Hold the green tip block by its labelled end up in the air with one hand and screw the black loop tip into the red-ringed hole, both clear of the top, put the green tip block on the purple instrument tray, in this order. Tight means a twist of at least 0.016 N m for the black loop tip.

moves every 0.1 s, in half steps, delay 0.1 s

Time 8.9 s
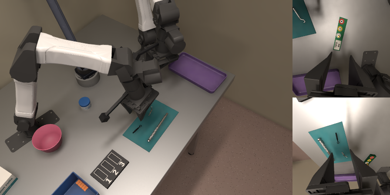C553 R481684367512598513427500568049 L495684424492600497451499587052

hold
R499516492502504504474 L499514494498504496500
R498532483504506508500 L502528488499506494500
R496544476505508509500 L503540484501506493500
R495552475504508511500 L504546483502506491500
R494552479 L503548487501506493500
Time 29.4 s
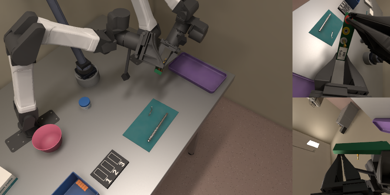C553 R510653395590513458525565572016 L503671414451570448413466536026

hold
R499500502506494505500 L506494492490508497500
R500494500517482514500 L524498483480522486500
R497490503532464527500 L542500467465546474500
R496486499548446539500 L561502451449568458500
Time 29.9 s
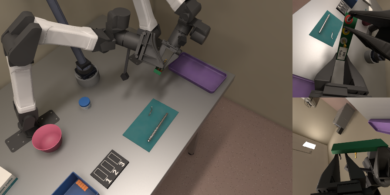C553 R510654395592520465516562576019 L505672413450570449415472544026

R492488501560434550500 L565498440441586449500
R486498504565428556500 L562492431436594445500
R480502509565424559500 L548482423436596445500
R477498509565424559500 L535474417438596446500
R478486508568424556500 L517462416439596448500
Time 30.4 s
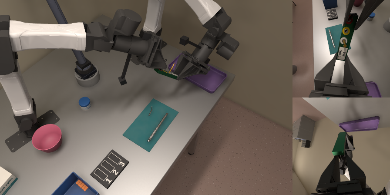C553 R509655396582554519462526589019 L517672402446570453454522586026

R482484506568426553500 L503454417439598448500
R483486502564432548500 L490450427444588451500
R487490500552446540500 L480454442454574462500
R491492498537464528500 L479464462469550475500
R495492496520482514500
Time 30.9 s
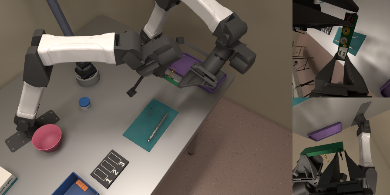C553 R505653398528553580422463551019 L518663384445573460534563570026

R498492499 L489488494494510498500
L493492499
R507504498503500500500
hold
R504514501
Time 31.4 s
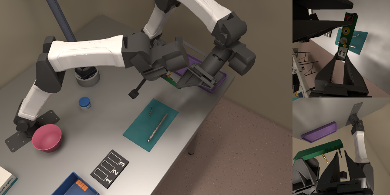C553 R504650397522549584421458545019 L518662383445574461542565564026

hold
hold
R503506500500500500480
hold
hold
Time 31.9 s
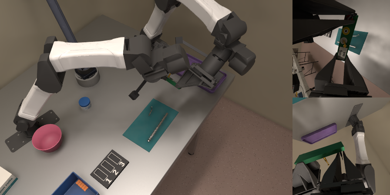C553 R504651398522549585421458545011 L518662383445574461542565564026

R503506497502500501500
R503504500
R502504501
R503504500494506495500 L498498506505490509500
R506506499483518486500 L504506517513474519500
R510510498468538473500 L505518535529452534500
R513512497452556461500 L504524558543428548500
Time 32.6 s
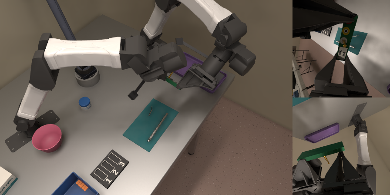C553 R505652398529551581422464551003 L519664384446574460534563570026

R512512495441570452500 L496524571553412559500
R512512492435576449500 L481520577556402564500
R512512489435578449500 L465512577556400567500
R509510489437578448500 L451504576558400568500
R505510491435578447500 L436494572558400568500
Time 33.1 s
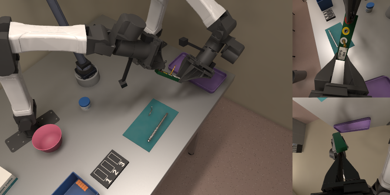C553 R509652396580554526457521588003 L518673401447571454461528588026

R502514494435576447500 L425484566555400569500
R497514497441568452500 L426478553550408562500
R496518499451556462500 L434480536541426551500
R495512503466538475500 L452482520525450536500
L472488508511472522500
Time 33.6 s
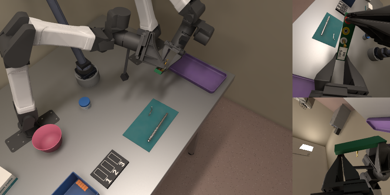C553 R510653395592521467515560579003 L506671413450570449416475548026

hold
hold
R497508500497502500500 L497492497497498503500
hold
hold
